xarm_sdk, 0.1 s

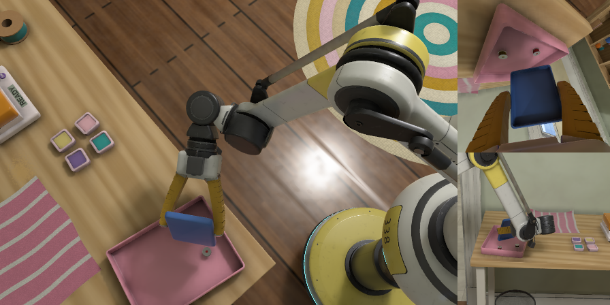R 599 19 117, 6 90 -42, -99 10 9, 96. Camera 504 152 964, 3 -35 -94, -100 -8 0
arm.set_servo_cartesian([599.0, 18.8, 116.6, 168.3, 64.5, -106.6])
arm.set_gripper_position(735)

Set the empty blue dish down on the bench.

arm.set_servo_cartesian([603.7, 11.1, 121.2, 176.7, 56.9, -97.2])
arm.set_gripper_position(647)
